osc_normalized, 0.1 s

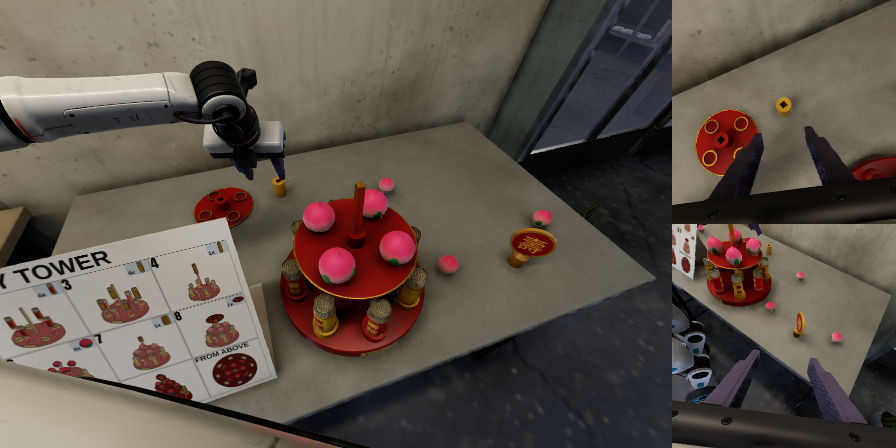R 388 -511 293, 35 61 -72, 87 -50 0, 70. L 586 271 143, 44 10 -89, 22 -98 0, 61. Base. Head 12 50. Camera 145 16 543, 63 13 -77, 21 -98 0

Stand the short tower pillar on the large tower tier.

[0.000, 0.000, 0.000, 0.000, 0.000, 0.000, -0.10, 0.120, 0.024, -0.065, 0.000, 0.000, 0.000, 0.05, 0.000, 0.000, 0.000, 0.000, 0.000]
